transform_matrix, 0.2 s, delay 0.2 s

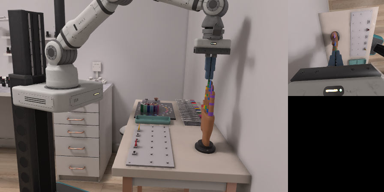R 740 -43 253, 0 0 -100, -93 -36 0, 2. Base. Camera 872 -884 361, -39 89 -22, 91 41 3
matrix: 0.360 -0.933 0.000 0.740 -0.933 -0.360 -0.002 -0.043 0.002 0.001 -1.000 0.253; gripper: 0.002
base: 0.000 0.000 0.000

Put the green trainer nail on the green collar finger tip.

matrix: 0.360 -0.933 -0.007 0.742 -0.933 -0.360 -0.003 -0.043 0.001 0.007 -1.000 0.252; gripper: 0.013
